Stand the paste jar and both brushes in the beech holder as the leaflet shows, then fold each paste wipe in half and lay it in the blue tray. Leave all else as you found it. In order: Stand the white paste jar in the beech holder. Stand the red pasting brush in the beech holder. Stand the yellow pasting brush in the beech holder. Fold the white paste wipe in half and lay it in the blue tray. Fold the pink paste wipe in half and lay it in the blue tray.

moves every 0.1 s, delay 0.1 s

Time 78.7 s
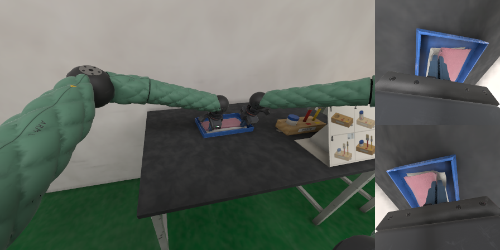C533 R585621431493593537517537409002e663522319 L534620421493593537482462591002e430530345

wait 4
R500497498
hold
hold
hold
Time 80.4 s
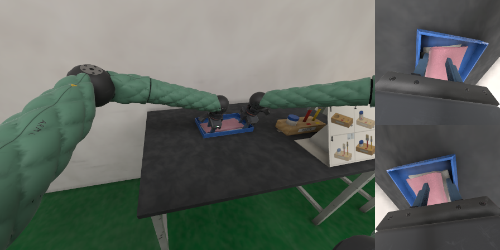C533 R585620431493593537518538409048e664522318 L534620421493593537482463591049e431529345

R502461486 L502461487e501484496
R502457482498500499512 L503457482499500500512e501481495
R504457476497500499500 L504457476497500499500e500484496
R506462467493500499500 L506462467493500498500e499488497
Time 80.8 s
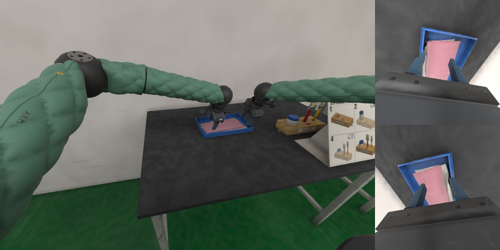C533 R586605426493593536518537409060e669522311 L535605416493593536482463591060e428520343

R508468456488500498500e512509483 L508467457489500498500e498493498
R510471449485500497500e511511484 L510472449485500498500e498498499
R510474446485500496500e510512485 L510474447484500497500e499501500
R510475449485500496500 L510474449485500497500e499501500
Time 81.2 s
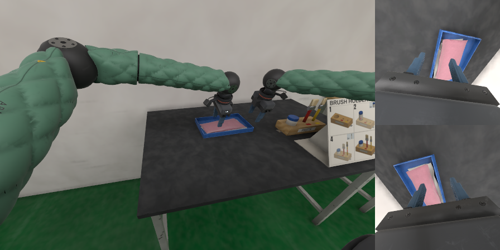C533 R590592409495597523518523404060e675527302 L539592399495597523481477595060e425514341

R509477454486500497500 L508477454487500498500
R506481463489500498500 L506482464489500498500
R504488475492500498500 L505488475492500498500
R502493486 L502492486
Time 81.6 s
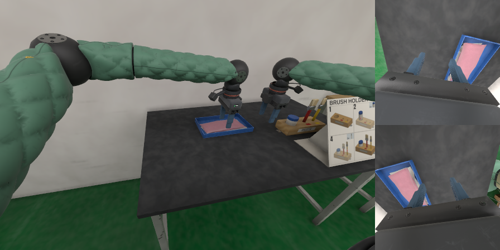C533 R593582391499600505519505402060e679534295 L542583381499600504481496598060e422512341

R501496493 L500496493498500500500
R500498497499500500500
hold
hold
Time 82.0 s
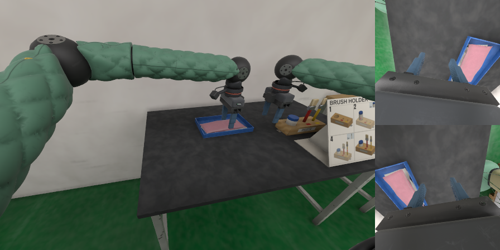C533 R594581387500600501519501402060e680535294 L543581377500600500481500598060e422513341

hold
hold
hold
hold
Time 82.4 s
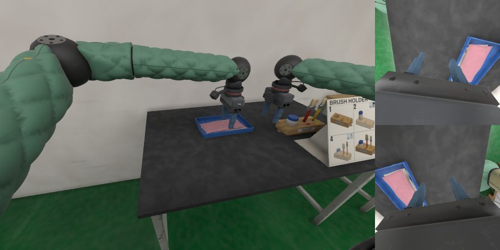C533 R594581387500600500519500402060e680534294 L543581377500600500481500598060e422513341

hold
hold
hold
hold
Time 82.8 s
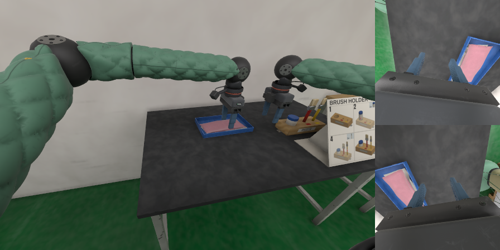C533 R594581387500600500519500402060e680534294 L543581377500600500481500598060e422513341

done
